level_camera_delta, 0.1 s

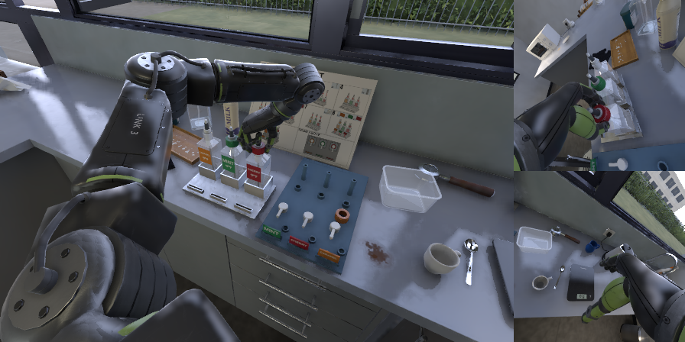R 490 206 208, 0 100 0, 74 0 67, 96, tips 15 -12 123, 21 106 124, 4 106 125, -13 107 122, -28 104 102. L 4 406 564, -1 100 0, 97 1 -25, 28, tips 15 -25 124, 24 -68 125, 5 -68 125, -10 -40 60, -21 -39 54. Base. Head 48 41. Camera 577, 0 66 75, 100 0 0

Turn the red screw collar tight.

R500500500500500500500 L499500501500552500485t502471490i497516495m501515494r500499498l500500499 B500500500
